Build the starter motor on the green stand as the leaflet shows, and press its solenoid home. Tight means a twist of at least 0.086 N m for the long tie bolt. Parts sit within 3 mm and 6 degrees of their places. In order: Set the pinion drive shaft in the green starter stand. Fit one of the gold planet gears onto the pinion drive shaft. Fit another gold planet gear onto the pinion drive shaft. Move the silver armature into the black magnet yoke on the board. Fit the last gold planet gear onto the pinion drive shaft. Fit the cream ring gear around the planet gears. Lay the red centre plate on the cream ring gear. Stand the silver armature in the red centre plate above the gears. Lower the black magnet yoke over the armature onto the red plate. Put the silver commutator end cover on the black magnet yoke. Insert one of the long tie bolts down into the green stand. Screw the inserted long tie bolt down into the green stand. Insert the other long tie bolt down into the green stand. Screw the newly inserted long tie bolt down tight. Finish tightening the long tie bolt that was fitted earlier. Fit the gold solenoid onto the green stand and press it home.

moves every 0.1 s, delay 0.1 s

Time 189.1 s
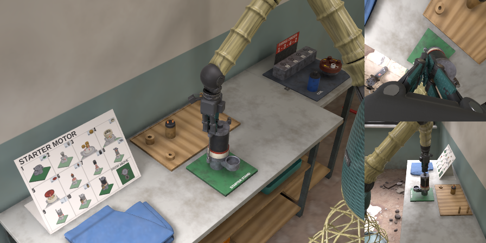C538 R522778591499600499560501580003e599642641

R501499498500551500500
R501499498500552500500
R501499498500552500500
R500499498501552499500
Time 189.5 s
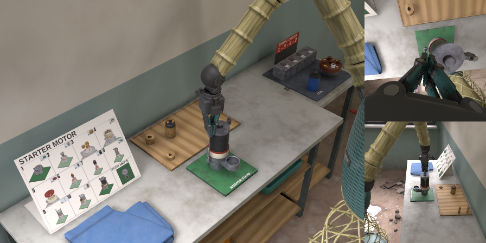C538 R522778591499600499599501516003e600634623

R500499498501552499500
R500499499500552500500
R500499499500551500500
R500499499501551500500
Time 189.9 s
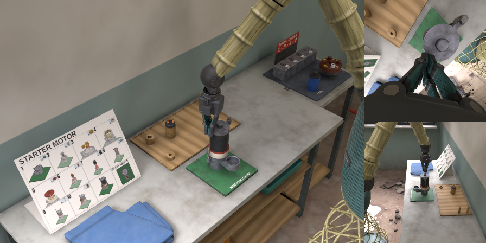C538 R522779591500600499581500442003e600630605

R500499499501551500500e500495448
R500498498501551500500
R500498499501551500500
R500498499501551500500
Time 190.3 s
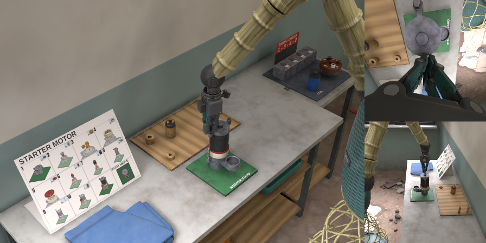C538 R522779591499600500517500401003e600629584

R500498499500546500500
R500498499500527500500
hold
hold
